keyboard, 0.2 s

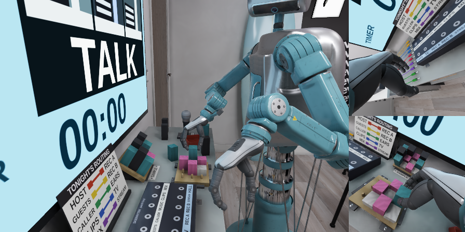R 74 386 881, -2 94 -35, -100 0 5, 30, tips 16 24 124, 21 69 125, 4 69 125. L 134 317 432, 10 94 -33, 96 0 28, 58, tips 15 -10 124, 21 -83 125, 4 -84 125. Base. Camera 482, 0 27 96, 100 1 0

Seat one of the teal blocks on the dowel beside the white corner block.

R> r1 x15 thumb 0 -7 3 index 0 4 2 middle 0 2 1
